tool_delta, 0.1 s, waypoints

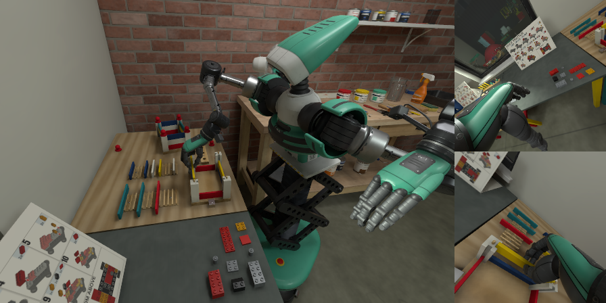R -127 505 717, -5 100 1, -98 -5 -21, 3, tips 15 38 124, 24 56 125, 6 56 125, -10 42 56, -22 42 51. L 323 317 315, 0 100 -1, 92 0 39, 96, tips 15 12 123, 21 -106 124, 4 -106 125, -13 -107 122, -28 -104 102. Base. Camera 1385, 2 52 86, 100 -3 0

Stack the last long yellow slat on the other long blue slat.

R501498540500500500497t502515494i498492497m500493496r500500500l501499501 L500499500500501501500 B500500501
